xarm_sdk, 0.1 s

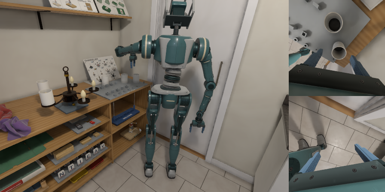R 83 -329 482, 0 0 -100, 0 -100 0, 110. L 531 367 1004, 0 -1 -100, 98 -21 0, 88. Base. Camera -1230 187 1421, 91 2 -41, 4 -100 5
right.set_servo_cartesian([82.9, -329.1, 482.0, 179.8, -0.2, 0.2])
right.set_gripper_position(850)
left.set_servo_cartesian([530.6, 366.6, 1003.8, -179.9, 0.6, 77.6])
left.set_gripper_position(676)
base.move(0.0, 0.0, 0.0)

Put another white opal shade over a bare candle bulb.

right.set_servo_cartesian([82.7, -329.3, 482.0, 179.8, -0.2, 0.2])
left.set_servo_cartesian([538.4, 331.5, 964.3, -179.8, 0.5, 70.2])
base.move(-0.1, 0.0, 0.0)
